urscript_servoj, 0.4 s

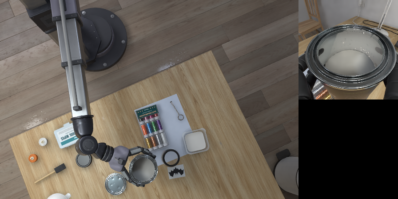R joints 104 154 173 64 -60 13, 14 -948 977, 64 -67 -38, -72 -69 0, 94, tips 19 -52 147, 18 58 148, -18 60 147, -18 -54 147. Torso joints 741. Camera 75 -877 2164, 5 14 -99, 91 -41 -1
servoj([1.8130, 0.154, 0.173, 1.1201, -1.0504, 0.2323])
rq_move(65)
set_thumb([0.019, -0.052, 0.147])
set_index([0.018, 0.058, 0.148])
set_middle([-0.018, 0.060, 0.147])
set_ring([-0.018, -0.054, 0.147])
set_torso([0.741])

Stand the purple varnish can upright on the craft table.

servoj([1.8139, 0.154, 0.172, 1.1256, -1.0497, 0.2285])
rq_move(95)
set_thumb([0.019, -0.025, 0.145])
set_index([0.017, 0.020, 0.147])
set_middle([-0.019, 0.013, 0.143])
set_ring([-0.019, -0.006, 0.139])
set_torso([0.705])
